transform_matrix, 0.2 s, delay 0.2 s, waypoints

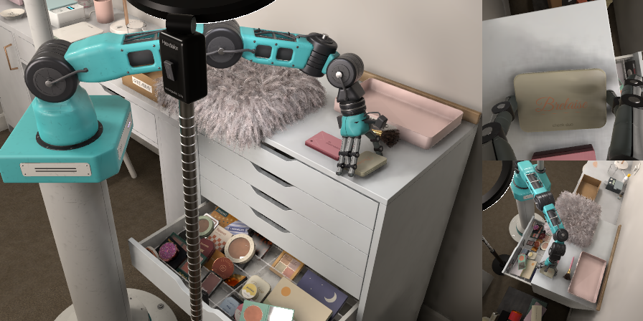R 750 -86 468, 26 -33 -91, -78 -63 1, 92, tips 0 -56 121, 19 72 119, 0 51 123, -19 71 120. Camera 442 -1106 1193, 1 82 -58, 100 -1 0
matrix: 0.573 -0.778 0.259 0.750 -0.705 -0.629 -0.328 -0.086 0.418 0.006 -0.908 0.468; gripper: 0.092; thumb: 0.000 -0.056 0.121; index: 0.019 0.072 0.119; middle: 0.000 0.051 0.123; ring: -0.019 0.071 0.120

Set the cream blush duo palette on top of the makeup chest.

matrix: 0.573 -0.777 0.262 0.750 -0.705 -0.630 -0.327 -0.085 0.419 0.003 -0.908 0.467; gripper: 0.096; thumb: 0.000 -0.058 0.121; middle: 0.000 0.053 0.123; ring: -0.019 0.072 0.120
